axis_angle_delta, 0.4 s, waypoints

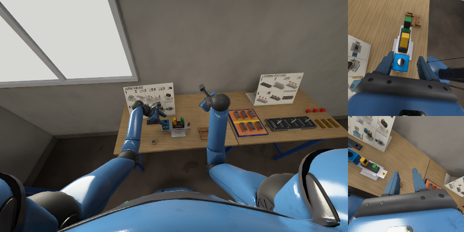R 580 -218 387, 71 -1 -71, 50 -71 50, 35. L 596 28 199, 1 -69 -73, -100 -1 0, 64. Base. Camera 105 -6 893, 60 -4 -80, -7 -100 0

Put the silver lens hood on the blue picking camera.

right position: 0.0 0.0 0.0
left position: -8.7 5.4 0.9; rotation: 0.97 0.11 0.22 17.0
base: 0.0 0.0 0.0
